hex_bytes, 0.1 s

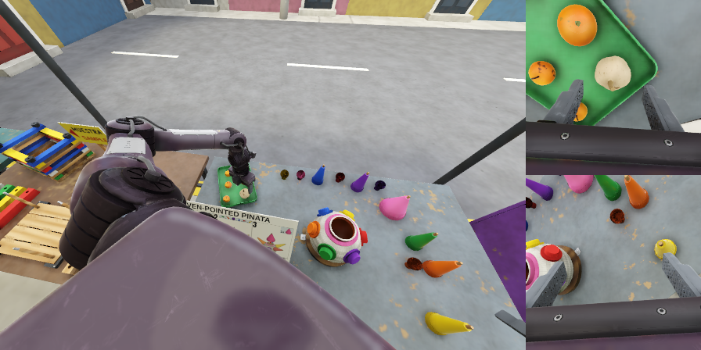R 528 477 -65, 15 80 58, 64 37 -67, 110. L -90 700 443, 0 100 0, 80 0 -60, 67. Base. Head 40 54. Camera 1566, 0 81 59, 100 0 0

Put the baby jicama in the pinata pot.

8008008008008008000008007FF89280080080063C800800800800800
